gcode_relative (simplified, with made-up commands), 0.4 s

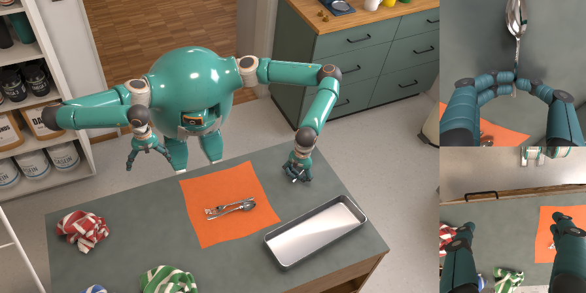R 359 -252 1006, 0 0 -100, 0 100 0, 126, tips 0 -75 146, 12 74 147, -12 74 147. L 507 279 873, 0 0 -100, 85 52 -1, 2, tips 0 12 130, 12 -6 130, -12 -7 130. Base. Camera 1274 -280 2101, -62 20 -76, 32 95 -1

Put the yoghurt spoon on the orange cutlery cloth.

T2 G91 G1 X-0.2 Y0.3 Z14.7 A0.0 B0.0 C0.0 S0.0
T2 M100 (middle) 0.0 1.1 -0.1
